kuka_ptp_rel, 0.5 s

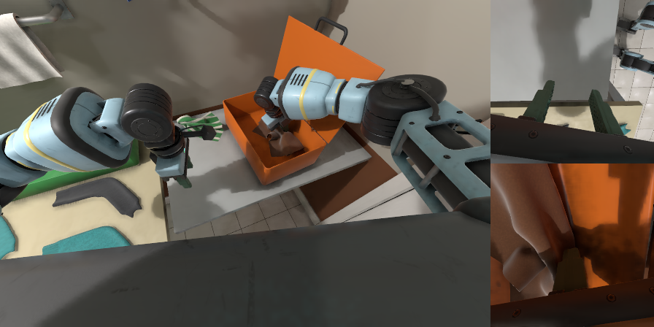R joints 111 14 -110 59 72 -86 29, 640 -219 825, 12 -47 -87, 33 -81 48, 0. L joints 99 36 -75 121 81 -101 -6, 408 127 919, 1 0 -100, -100 -2 -1, 50. Torso joints 415. Base. Head -6 57. Camera 179 -7 1308, 54 -5 -84, -10 -99 0

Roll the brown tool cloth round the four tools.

R: PTP_REL {A1 -0.94, A2 -0.32, A3 -0.05, A4 -1.09, A5 -0.48, A6 0.74, A7 -0.26}
